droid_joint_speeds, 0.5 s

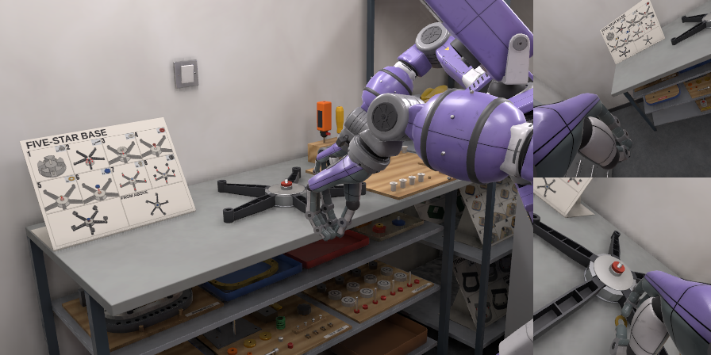R joints -14 129 11 111 -127 41 -74, 524 -378 64, 0 1 -100, 86 -51 0, 6, tips 18 32 107, 18 61 108, 7 44 65, -10 41 58. L joints 92 107 -48 133 95 -61 19, 380 338 222, 0 0 -100, -97 24 0, 0, tips 14 -41 123, 22 -50 125, 4 -50 125, -13 -51 122. Torso joints 388. Base. Camera 229 1211 582, 28 -92 -29, -96 -28 -4

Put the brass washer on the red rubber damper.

[-0.44, 0.17, 0.37, -0.91, 0.95, -0.37, -1.27, 1.00, 0.000, 0.000, 0.000, 0.000, 0.000, 0.000, 0.000, 0.000, 0.000, 0.000, 0.000, 0.000, 0.00, 0.00, -0.01, 0.00, 0.00, 0.01, 0.00, 1.00, 0.000, 0.000, 0.000, 0.000, 0.000, 0.000, 0.000, 0.000, 0.000, 0.000, 0.000, 0.000, 0.002, 0.000, 0.000, 0.000]
